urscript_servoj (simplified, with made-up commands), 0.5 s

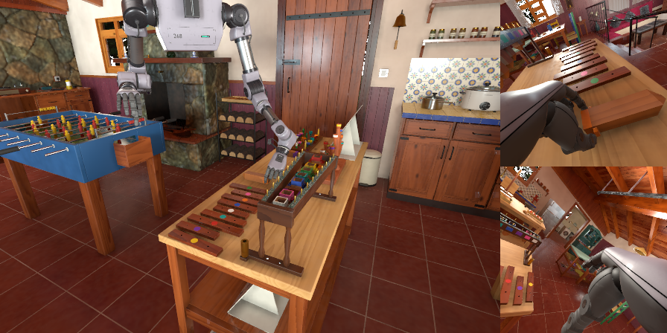R joints -43 6 139 0 -29 0, 330 -279 370, 50 -3 -87, 87 9 49, 96, tips 15 -12 123, 26 105 124, 5 106 125, -16 106 122, -40 102 103. L joints -1 13 63 59 -55 -66, 326 272 22, -20 -17 -97, -76 65 4, 24, tips 15 -19 124, 23 -74 125, 5 -44 74, -11 -40 66, -27 -37 59. Torso joints 711. Base. Camera 1394 -246 574, -86 34 -38, 37 93 -1
right: servoj([-0.7465, 0.0965, 2.4242, -0.0001, -0.5127, -0.0027])
right: rq_move(0)
right: set_thumb([0.015, -0.012, 0.123])
right: set_index([0.026, 0.105, 0.124])
right: set_middle([0.005, 0.106, 0.125])
right: set_ring([-0.016, 0.106, 0.122])
right: set_little([-0.040, 0.102, 0.103])
left: servoj([-0.0228, 0.2335, 1.0938, 1.0226, -0.9544, -1.1481])
left: rq_move(190)
left: set_thumb([0.015, -0.019, 0.124])
left: set_index([0.023, -0.074, 0.125])
left: set_middle([0.005, -0.044, 0.074])
left: set_ring([-0.011, -0.040, 0.066])
left: set_little([-0.027, -0.037, 0.059])
set_torso([0.711])
set_base([0.000, 0.000, 0.0000])

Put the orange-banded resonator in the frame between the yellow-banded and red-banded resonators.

left: servoj([-0.0233, 0.2334, 1.0946, 1.0218, -0.9546, -1.1474])
left: rq_move(248)
left: set_thumb([0.015, -0.028, 0.124])
left: set_index([0.023, -0.067, 0.124])
left: set_middle([0.005, -0.044, 0.072])
left: set_ring([-0.011, -0.040, 0.064])
left: set_little([-0.027, -0.037, 0.058])
set_base([0.000, 0.000, 0.0002])
